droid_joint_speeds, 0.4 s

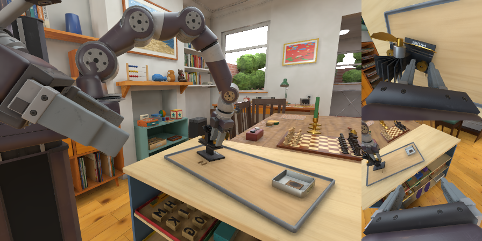R joints -20 0 42 121 124 41 21, 372 52 277, 36 70 -62, 88 -47 -3, 94. L joints 57 49 23 80 -38 37 -140, 224 595 98, -34 16 -93, 84 -40 -38, 34. Torso joints 745. Base. Camera 586 -56 326, -65 74 -18, 76 65 -3

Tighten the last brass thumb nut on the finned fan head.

[0.00, 0.00, 0.00, 0.00, 0.00, 0.00, 0.00, 0.00, 0.00, -0.06, 0.12, -0.09, 0.03, 0.01, 1.16, 0.64, 0.000, 0.000, 0.000, 0.000]
